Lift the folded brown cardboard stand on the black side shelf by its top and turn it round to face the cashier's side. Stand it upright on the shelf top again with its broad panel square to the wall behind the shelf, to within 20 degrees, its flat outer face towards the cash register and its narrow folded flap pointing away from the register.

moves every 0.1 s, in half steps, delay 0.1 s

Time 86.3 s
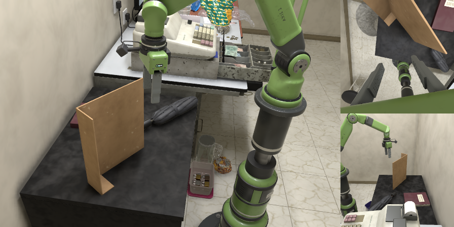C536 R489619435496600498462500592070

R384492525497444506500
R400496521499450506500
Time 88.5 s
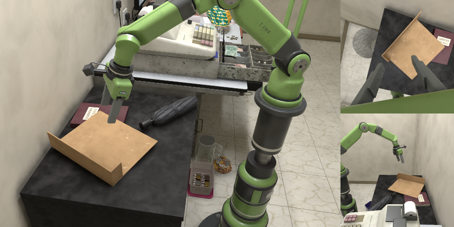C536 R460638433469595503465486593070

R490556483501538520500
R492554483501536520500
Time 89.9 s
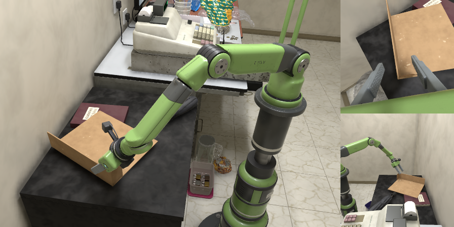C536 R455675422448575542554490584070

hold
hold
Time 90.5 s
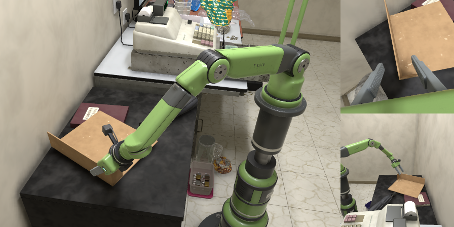C536 R454678422448574543556491583070

R465550527498500502463
R469544524
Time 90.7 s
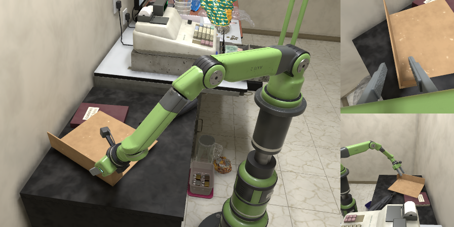C536 R451682425447574543556492583049

R474534518500500500474
R481524513
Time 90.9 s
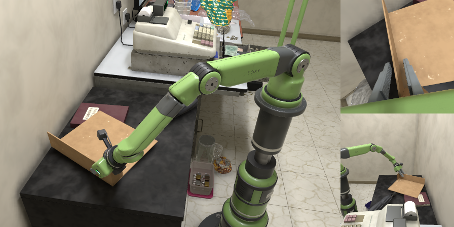C536 R448687427447574542556493582027

R489516508
R494508503
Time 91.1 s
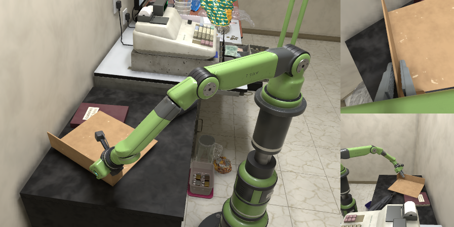C536 R446689428448574543556492582016

R498502500
hold
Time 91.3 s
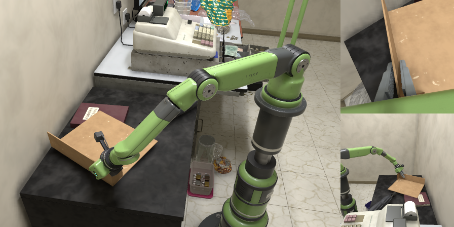C536 R446689428448574543556492582016

R500500500500500500485
hold
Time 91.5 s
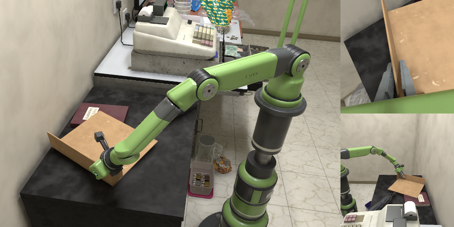C536 R446689429448574543556492582016

hold
hold
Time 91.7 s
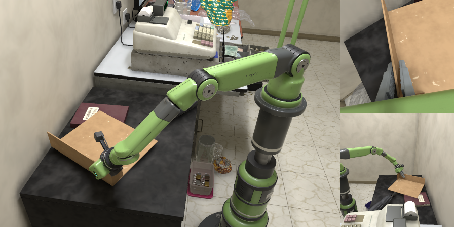C536 R446689428448574543556492582008

hold
hold
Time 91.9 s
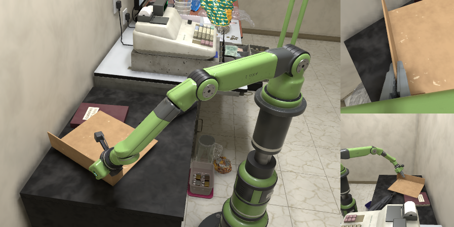C536 R446689428448574543556492582003

hold
hold
R504490499
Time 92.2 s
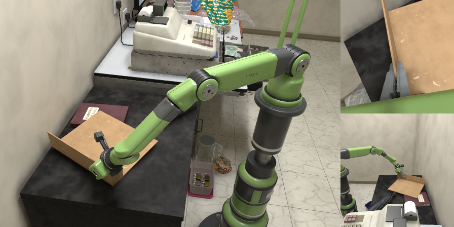C536 R446689428448574543556492582003

R510482497
R521470489500496500500
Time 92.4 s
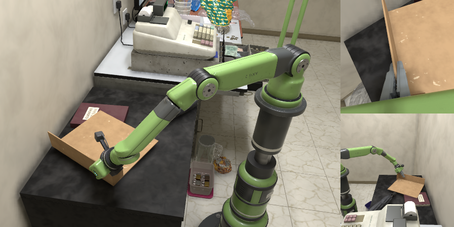C536 R446689428448574543556492582003

R536466481498490500500
R554474465498482500500
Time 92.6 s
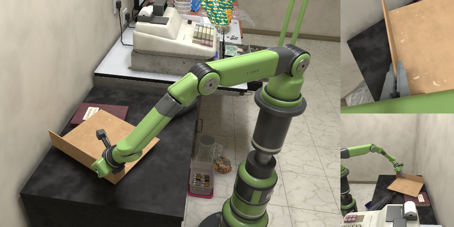C536 R448686427447574541555493583003

R568490453496474499500
R578500447496470499500
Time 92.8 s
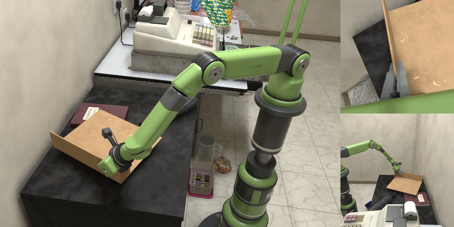C536 R454683424444574537549494587003

R582502449496470499500
R584502451496472499500
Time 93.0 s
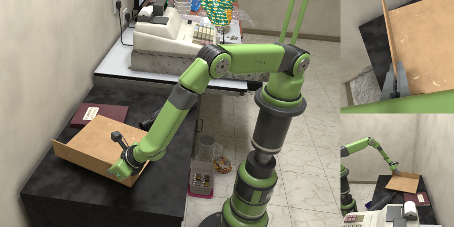C536 R461683418440575529539496592003

R587502452494474499500
R585502457494474499500
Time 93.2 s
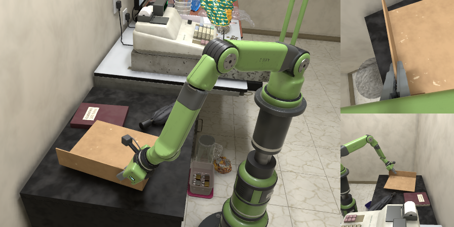C536 R469684413438576522530497595003

R581506459496474499500
R559518470498480498500
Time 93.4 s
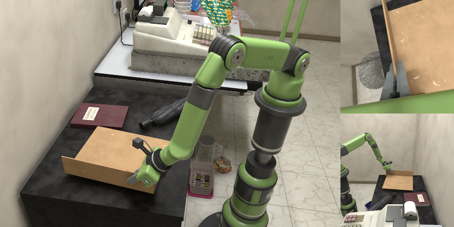C536 R478684409437576515522499598003

R534532483498488498500
R511534494
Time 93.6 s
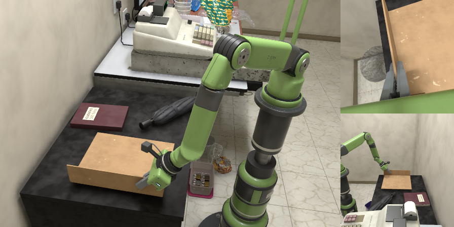C536 R483686406437577510516500599003

R504524497
R500510500
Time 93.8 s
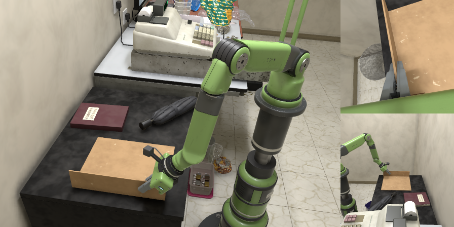C536 R484689406437577509514500599003

hold
hold
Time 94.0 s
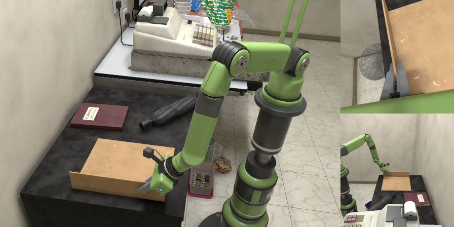C536 R484690406437577509514500599003

R498500500500500502522
hold
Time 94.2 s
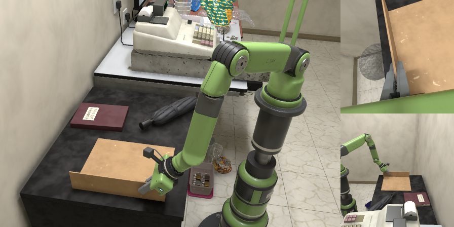C536 R484690406437577509514500599003

hold
hold
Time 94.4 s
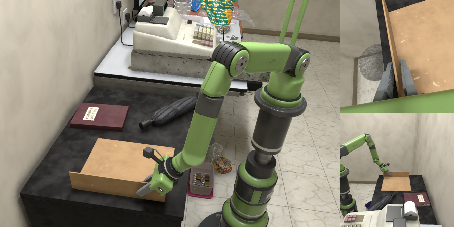C536 R484690406436576509514500599025

R500500500500500498500
R496500503499500490500
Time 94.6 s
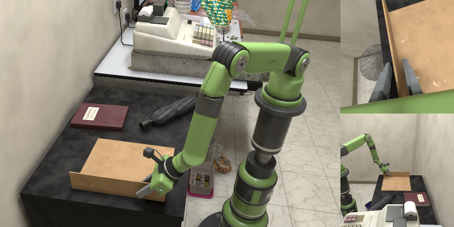C536 R484690406436576509514500599028

R488500504498500482500
R484500504497500478500
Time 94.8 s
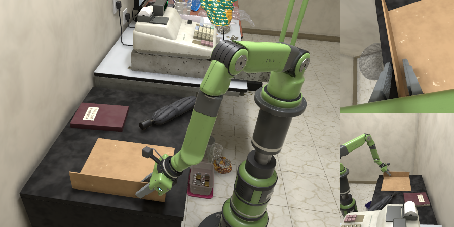C536 R483690406439579509514500599028

R484500504499500476500
R484500504497500476500
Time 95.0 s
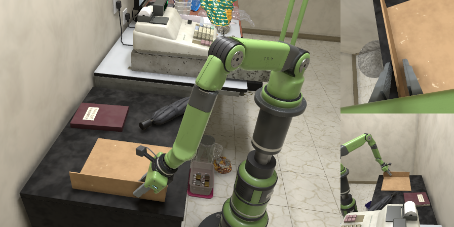C536 R482690407445583508514500599028

R484500504497500476500
R482500504497500476500
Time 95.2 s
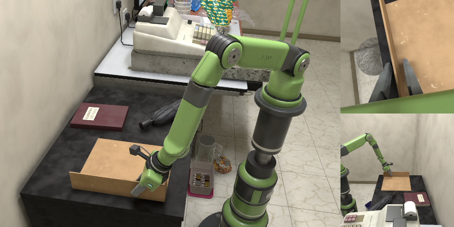C536 R480690407452587507514500599028

R484502502497500476500
R484504502497500476500
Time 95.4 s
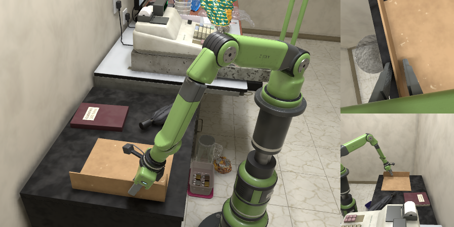C536 R478690407459591507515499599028

R486504502497500476500
R486502502497500474500
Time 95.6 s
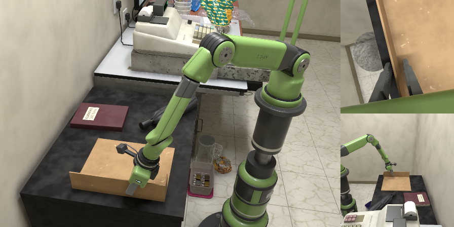C536 R477690408466594506515499599028

R484506504496500468500
R476510505493498461500
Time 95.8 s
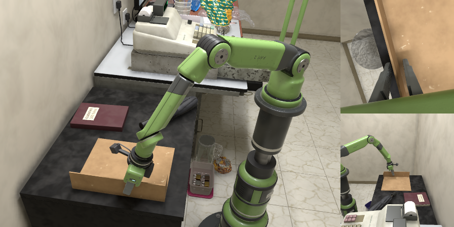C536 R476691408474596505515499599028

R476510503493498459487
R482508500494498467500
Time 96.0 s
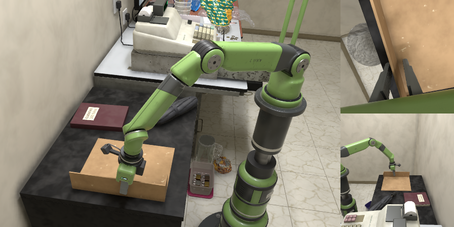C536 R473692408488599502515499599028

R492504499495498480472
hold
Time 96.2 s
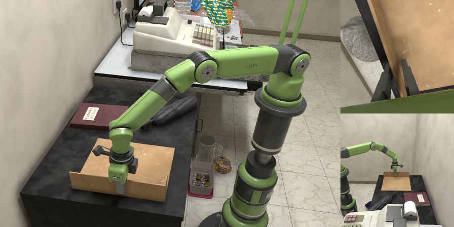C536 R472692408498600501515500599017

R500500500500500498500
R500500500
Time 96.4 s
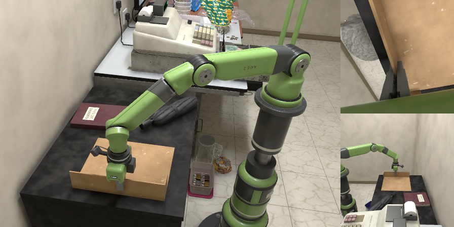C536 R471692409500600500514500599004

hold
hold
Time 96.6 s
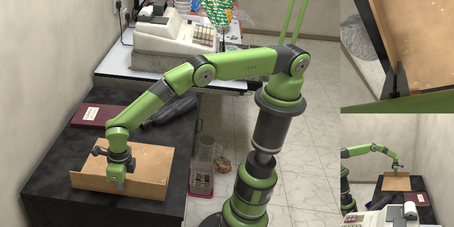C536 R471692409500600500514500599003

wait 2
R500494500
R500488500
R500476500
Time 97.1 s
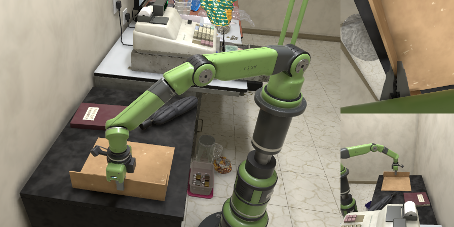C536 R471692408500600500514500599003

R500466500
R498452500503500506500
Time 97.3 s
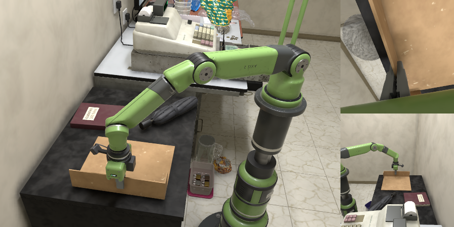C536 R471690408500600500514500599003

R496442503506502511500
R490436503511506525500
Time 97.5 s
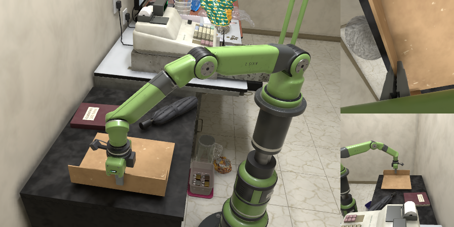C536 R471685409498600501514500599003

R484440504517510534500
R482446504518512542500
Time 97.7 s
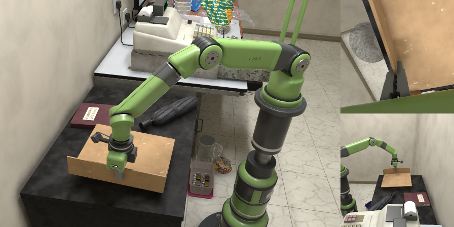C536 R470679409489599505517497599003

R482452504518512542500
R483458506518512542500
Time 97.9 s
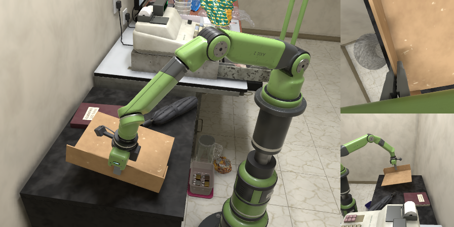C536 R468674410475596511521494597003

R483460506517512540500
R481464507517510540500
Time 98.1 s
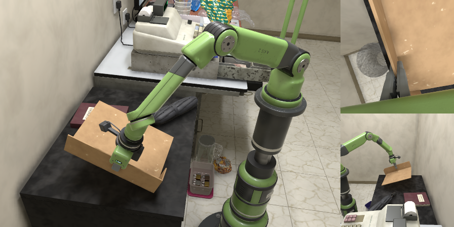C536 R467670410463591518526492596003

R479462507518510544500
R477460509520512548500
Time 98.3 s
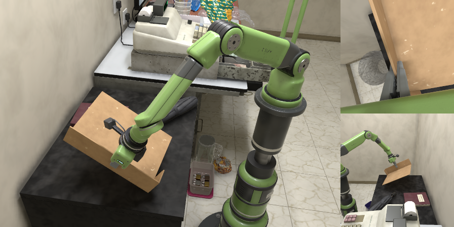C536 R465666411452585524530490595003

R477456511521514552500
R475456511521514554500
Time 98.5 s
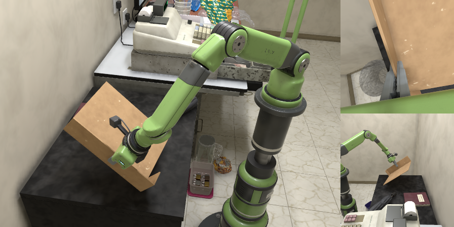C536 R463662411440574531536489593003

R475456511521514554500
R475454511521514554500
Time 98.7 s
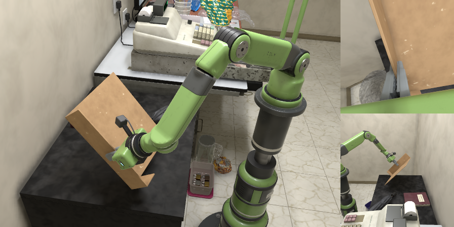C536 R461659412433564537540489591003

R477456511523514555500
R481462513523514553500
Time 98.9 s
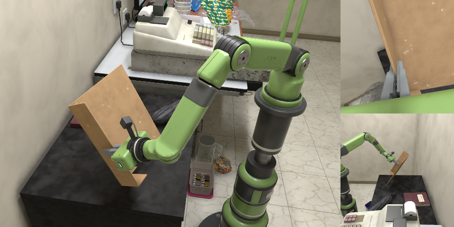C536 R458654414423544546548492587003

R485470512523512551500
R487482512518512548500
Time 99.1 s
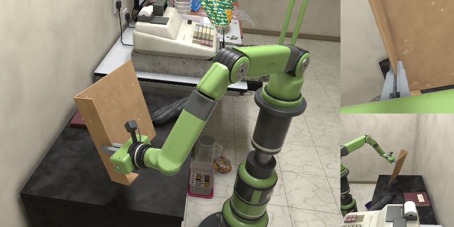C536 R456650415419526553553494584003

R489500509518510542500
R495522505512508529500
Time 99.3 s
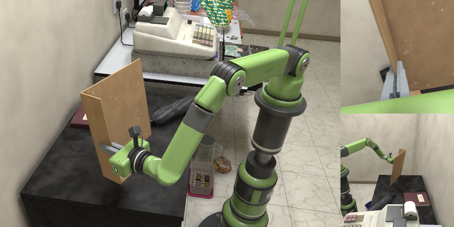C536 R455649416418510557557498582003

R498540502
R500542500
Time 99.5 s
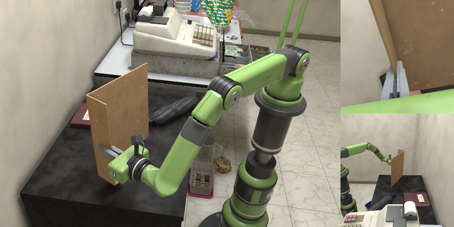C536 R455651416419501559559500581003

R500538500
R500526500
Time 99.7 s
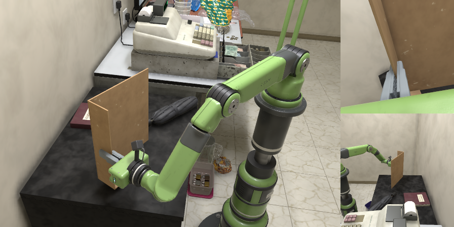C536 R455656416419500559559500581003

R500516500
hold
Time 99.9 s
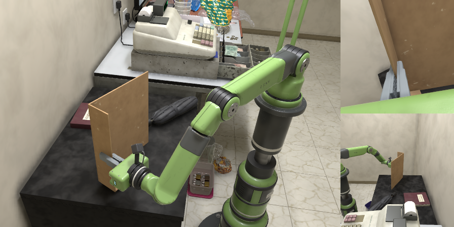C536 R455658416419500559559500581003

hold
hold
